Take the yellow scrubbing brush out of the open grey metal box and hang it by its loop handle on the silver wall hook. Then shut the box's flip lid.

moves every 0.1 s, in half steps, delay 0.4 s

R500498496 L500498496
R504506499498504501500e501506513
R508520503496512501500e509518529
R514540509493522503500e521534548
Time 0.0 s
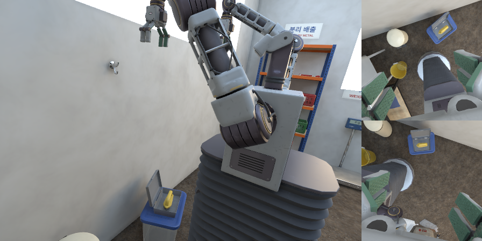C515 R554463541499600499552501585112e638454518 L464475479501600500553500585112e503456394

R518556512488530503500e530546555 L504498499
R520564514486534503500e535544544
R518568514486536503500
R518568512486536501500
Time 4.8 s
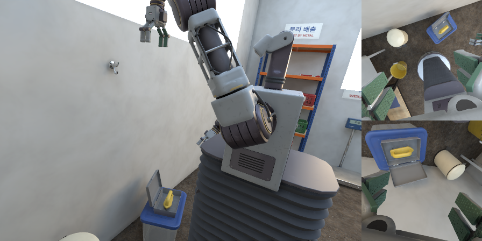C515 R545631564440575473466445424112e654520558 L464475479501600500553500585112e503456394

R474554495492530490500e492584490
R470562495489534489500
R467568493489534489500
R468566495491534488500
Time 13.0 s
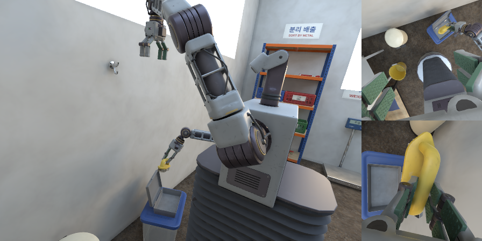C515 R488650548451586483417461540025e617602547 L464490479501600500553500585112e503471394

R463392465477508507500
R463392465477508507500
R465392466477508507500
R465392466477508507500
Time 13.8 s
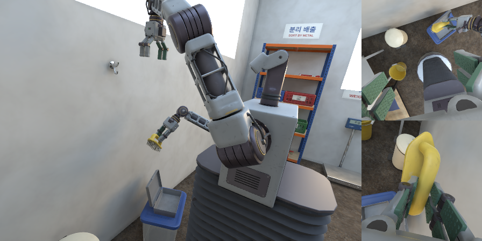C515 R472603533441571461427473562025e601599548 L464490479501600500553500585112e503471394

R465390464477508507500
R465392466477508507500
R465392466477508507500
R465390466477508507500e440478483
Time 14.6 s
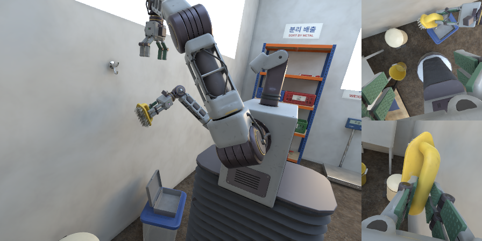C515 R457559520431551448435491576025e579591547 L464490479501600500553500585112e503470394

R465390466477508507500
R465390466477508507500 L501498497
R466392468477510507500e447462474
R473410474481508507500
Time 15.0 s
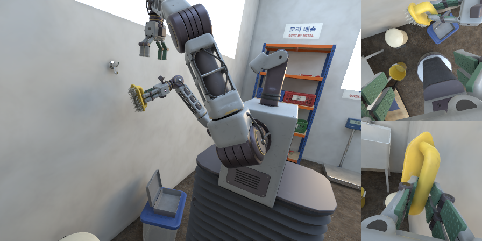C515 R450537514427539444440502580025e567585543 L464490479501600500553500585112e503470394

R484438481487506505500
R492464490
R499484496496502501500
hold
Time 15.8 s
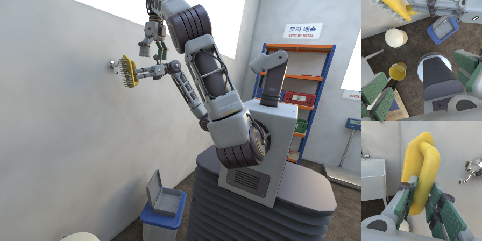C515 R440509505421523444446516583025e552572537 L464490479501600500553500585112e503471394

hold
R503498497
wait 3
R488494509
R470490522
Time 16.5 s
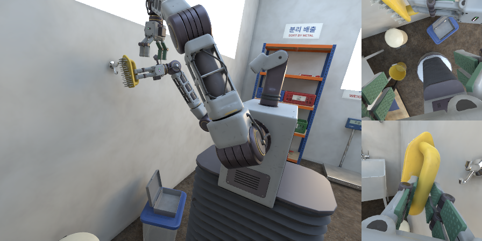C515 R440509505421523444446516583025e552572537 L464490479501600500553500585112e503471394

R451488534
R440488543501500502500
R440490543
R446492538
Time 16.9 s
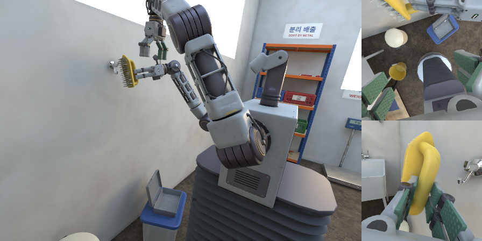C515 R439509507421523444446516583025e552572537 L464490479501600500553500585112e503471394

R454494531
R461496526501502504500
R466500524503502503500
R470504522505502502500
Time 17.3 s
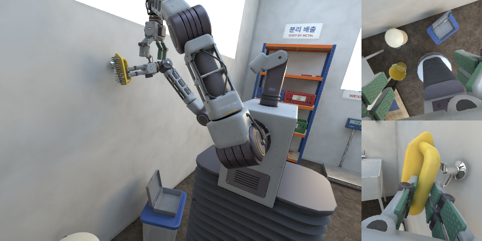C515 R426508515421523443445516582025e546562535 L464490479501600500553500585112e503471394

R482512515509500501500
R495520510512500497500
R502516506509500496500
R503508501508500499500
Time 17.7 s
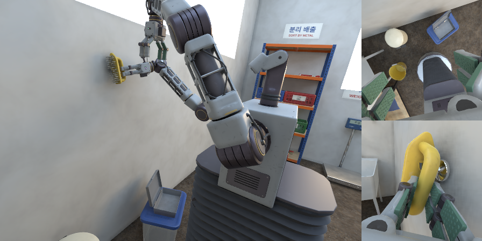C515 R417508521421523443445514582025e543554532 L464490479501600500553500585112e503471394

hold
hold
hold
hold
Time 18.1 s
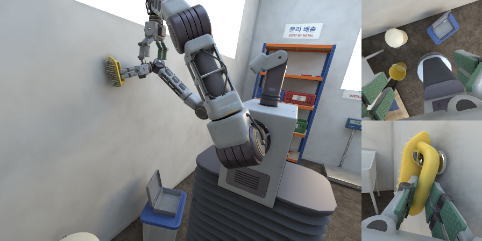C515 R415512523421527445445509583025e542552532 L464490479501600500553500585112e503471394

R502500499499498498517
hold
R503500497502500499500
R503496497
hold
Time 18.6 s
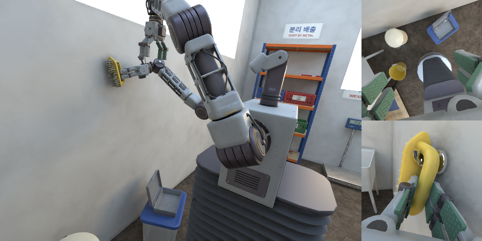C515 R415512523421528445445508583024e542552532 L464490479501600500553500585112e503471394

hold
hold
R514492503
R525488509
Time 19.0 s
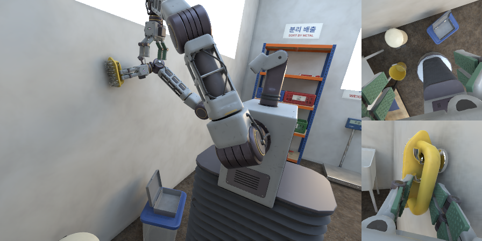C515 R415512523421528445445508583042e542552532 L464490479501600500553500585112e503471394

R541486518
R557484519e521524522
R575492509e530544527
R583500493e537556528
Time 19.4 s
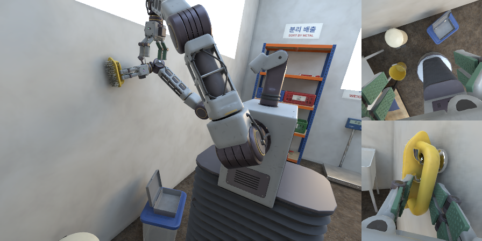C515 R415512523421528445445508583042e542552532 L464490479501600500553500585112e503471394

R589520486502498499500e543564528
R589540486506496498500
R575568494514494497500
R548592503519492495500
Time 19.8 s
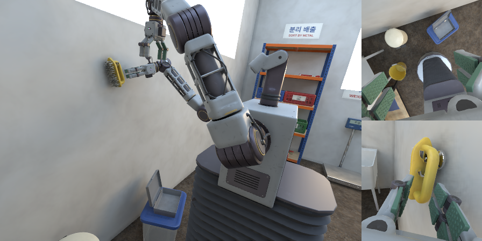C515 R427510527421528445445507583042e548558538 L464490479501600500553500585112e503471394

R527606509523490493500
R518612512525490492500
R518610514526490494500e534538504
R518610514526490494500e533538502
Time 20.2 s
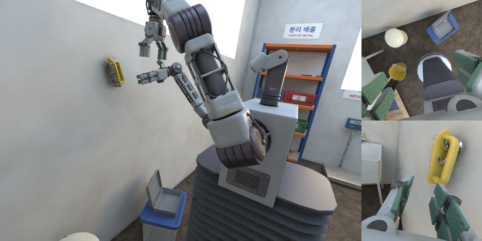C515 R445518526422531446444503583042e559572544 L464490479501600500553500585112e503471394

R518608512526492494500e533534502
R518608514526492494500
R518606514524492495500
R518608514526492494500
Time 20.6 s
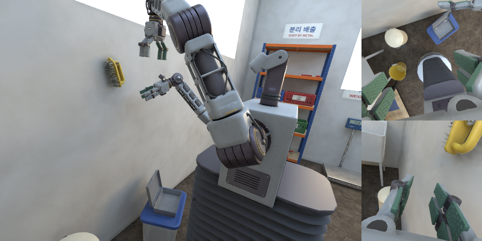C515 R449541529426544448439492579042e568581546 L464490479501600500553500585112e503471394

R518610514526492494500
R518610514526492494500
R519608516526494494500
R518604514526494494500e528524493
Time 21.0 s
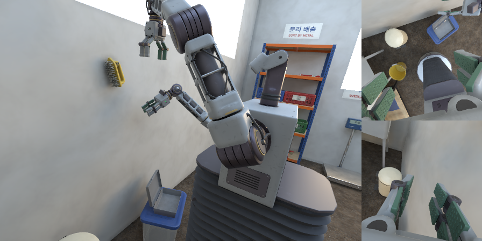C515 R453565532431555453435480573042e576588547 L464490479501600500553500585112e503471394

R518606514524492495500
R518608514524492495500
R519608516526494494500
R518606514526494494500
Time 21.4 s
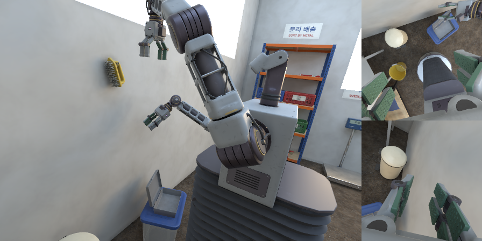C515 R456589536435566461430470565042e584593548 L464490479501600500553500585112e503471394

R519604516526492494500
R519608516526492494500
R517606517526494494500
R518606514526494494500
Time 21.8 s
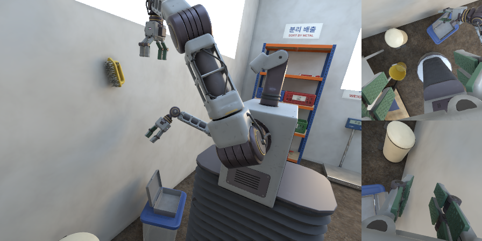C515 R459612539440574470426462555042e591598547 L464490479501600500553500585112e503471394

R519606516526492496500
R519608516525492497500
R517604517525492497500
R518606514526494494500
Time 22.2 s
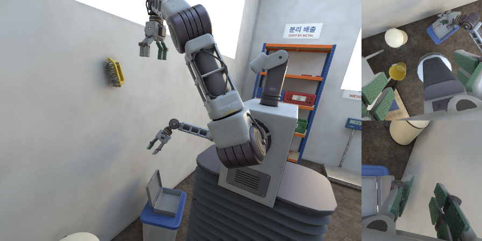C515 R463635543444581482422456543042e595601545 L464490479501600500553500585112e503471394

R518604514526494494500
R518604512526492494500
R515586511522494496500
R510558509514496499500
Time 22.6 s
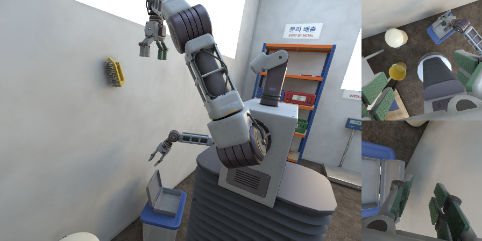C515 R466659547447585493418451530042e598604543 L464490479501600500553500585112e503471394

R506528504509498501500
hold
hold
hold
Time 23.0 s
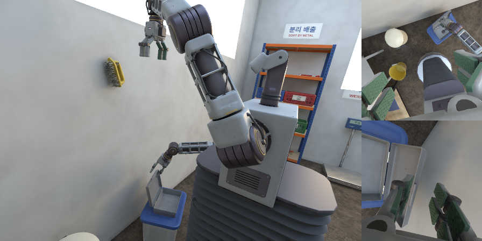C515 R469681550451587506415451518042e596608538 L464490479501600500553500585112e503471394

hold
hold
R500496500
R498496501
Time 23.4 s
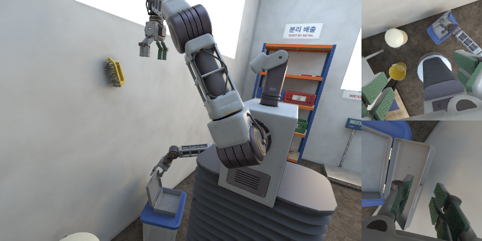C515 R470685551450586509415450515042e596609537 L464490479501600500553500585112e503471394

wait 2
R497500499500500500506
R486526503
R473554508
R468566512
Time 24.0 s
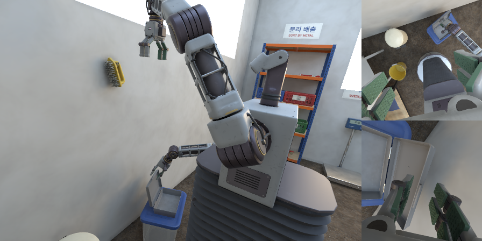C515 R470685551451586509415450515042e596609537 L464490479501600500553500585112e503471394

R468562512
R476552509
R483534505
R498512501
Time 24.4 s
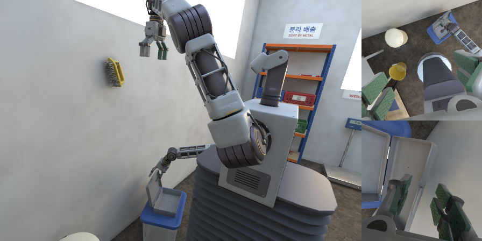C515 R467691552451587509415450515048e591610535 L464490479501600500553500585112e503471394

R517494493
R539484491
R549478489
R562478489
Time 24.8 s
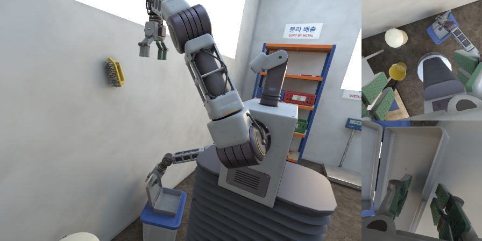C515 R461703554451587508415450515048e579610528 L464490479501600500553500585112e503471394

R571482485
R578490485500500504500
R577500483502500510500
R573506484501500514500
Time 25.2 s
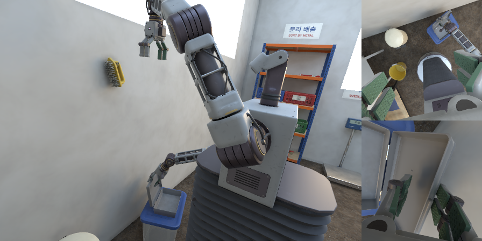C515 R467701553450586509415450515048e588612531 L464490479501600500553500585112e503471394

R566510483503498518500
R561518487504498520500e567502495
R561530485504500520500e561504487
R561542485503500518500e554514473
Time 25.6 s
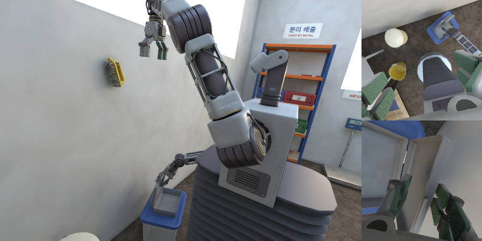C515 R482698551447584510417446515048e607613535 L464490479501600500553500585112e503471394

R561552485503498518500e548526453
R554556485503498518500e538532442
R547556488502500516500e523530444
R538554492504500516500e508526454
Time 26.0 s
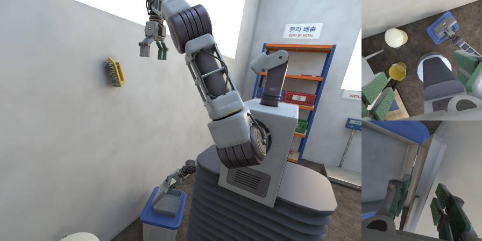C515 R494702548437577511424436514048e623613534 L464490479501600500553500585112e503471394

R532552494503500514500
R528544495503502512500
R525534497502500510500
R524528495503500507500e487502501
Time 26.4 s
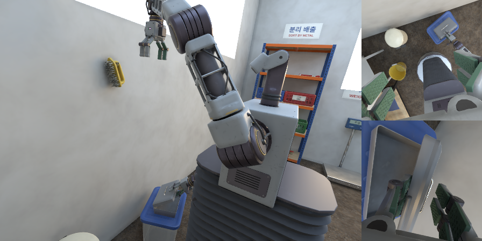C515 R507715546427567512434426512048e631619524 L464490479501600500553500585112e503471394

R518520497502500506500e486500503
R521522494501500504500e489500504
R526526494e488498507
R522530496e480500508
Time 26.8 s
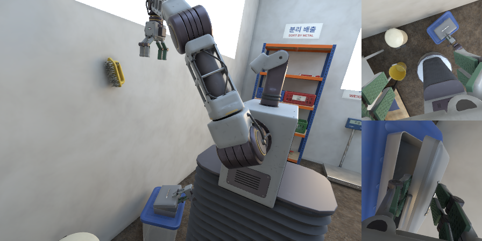C515 R513726545421560514441420511048e630621520 L464490479501600500553500585112e503471394

R513530499e468502506
R504520500e473502502
R502508499e485502500
Re493502498
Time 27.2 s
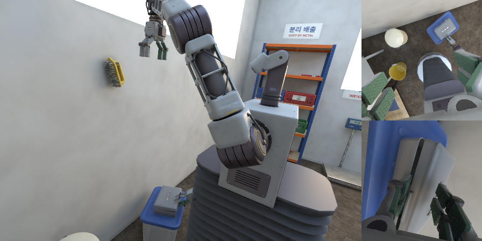C515 R517731544419557514444418510048e628621521 L464490479501600500553500585112e503471394

hold
R504504499
R504496499
R504482499
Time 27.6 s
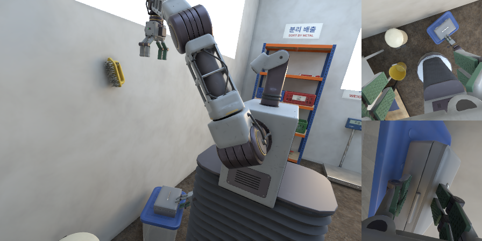C515 R519735544418556514445417510049e624621522 L464490479501600500553500585112e503471394

R507466495
R509450494
R509434494
R502414495
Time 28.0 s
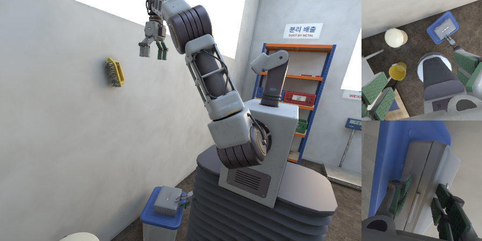C515 R519735544419557514444418510048e625621522 L464490479501600500553500585112e503471394

R499406496
R497410497
R497426499
R497448499
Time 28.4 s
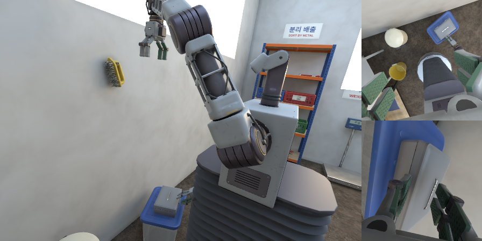C515 R521724543419557514443418510048e635619521 L464490479501600500553500585112e503471394

R499470498
hold
hold
hold
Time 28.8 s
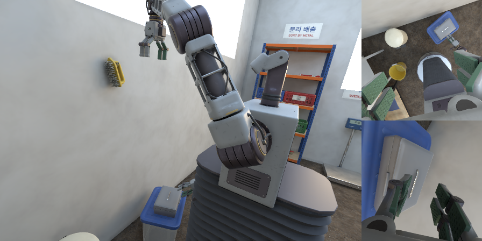C515 R521707544420558514443418510048e648618514 L464490479501600500552500585112e503471394

hold
hold
hold
hold
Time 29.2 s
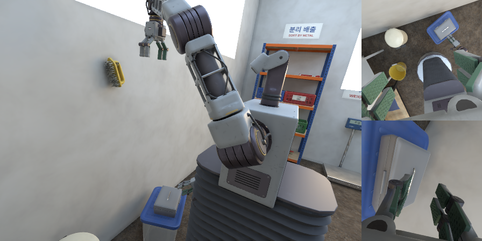C515 R521705544419557514444418510048e650618513 L464490479501600500553500585112e503471394

hold
hold
hold
hold
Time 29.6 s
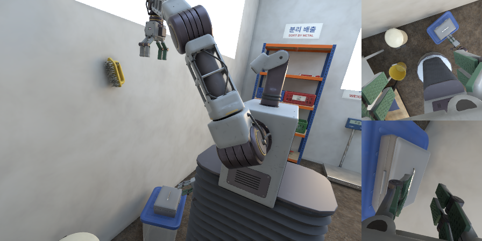C515 R521705544419557514444418510048e650618513 L464490479501600500553500585112e503471394

hold
hold
hold
hold
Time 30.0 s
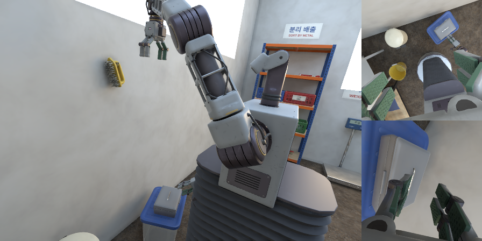C515 R521705544419557514444418510048e650618513 L464490479501600500553500585112e503471394

done
